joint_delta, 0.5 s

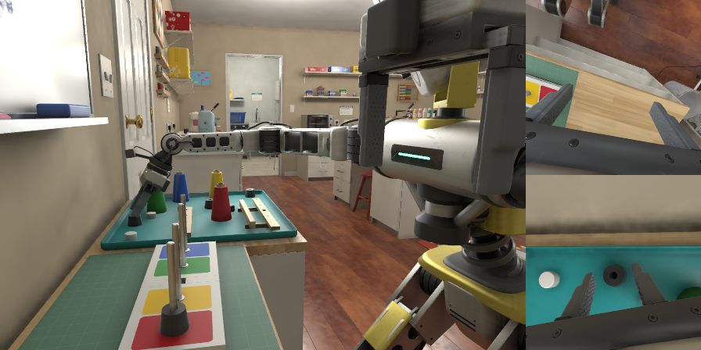R joints 88 63 -90 61 -85 58 -9, 597 -495 46, 51 5 -86, 11 -99 0, 52. L joints 138 57 -101 108 125 -110 55, 340 253 269, 0 0 -100, 0 100 0, 110. Torso joints 225. Base. Camera 535 459 304, -30 -94 -18, -95 31 0

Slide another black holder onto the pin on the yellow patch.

R473498498499503470498500
